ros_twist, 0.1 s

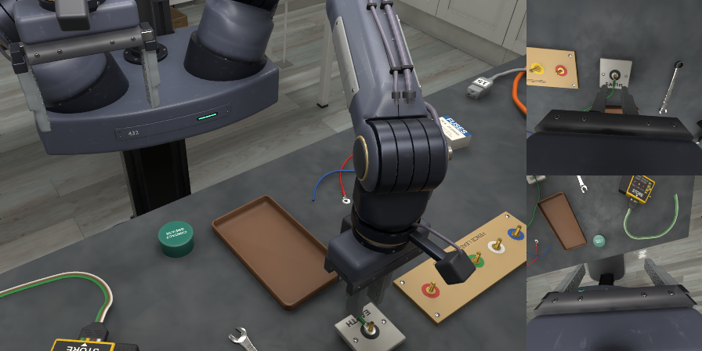R 424 -138 258, 0 0 -100, 0 -100 0, 110. L 650 102 55, 0 0 -100, 17 -98 0, 24. Camera 934 -165 567, -69 31 -65, 40 91 1

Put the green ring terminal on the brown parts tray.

right_twist: {linear: {x: 0.000, y: 0.000, z: 0.000}, angular: {x: 0.00, y: 0.00, z: 0.00}}
right_gripper: {position: 0.110}
left_twist: {linear: {x: 0.001, y: 0.001, z: -0.024}, angular: {x: 0.00, y: 0.00, z: 0.00}}
left_gripper: {position: 0.024}
